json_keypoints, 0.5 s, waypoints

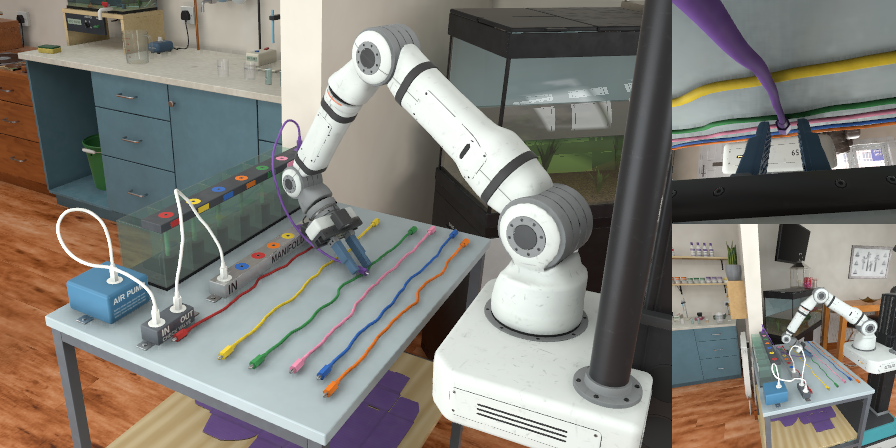R 488 -100 23, -76 22 -61, -27 -96 0, 26. Camera -60 984 671, 44 -79 -42, -87 -50 2
{"arm": {"points": [578.8, -126.1, 96.3, 493.9, -77.9, 22.7, 481.4, -122.6, 22.5]}}

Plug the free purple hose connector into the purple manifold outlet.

{"arm": {"points": [577.5, -125.2, 96.0, 490.1, -89.8, 21.1, 484.6, -109.4, 21.1]}}
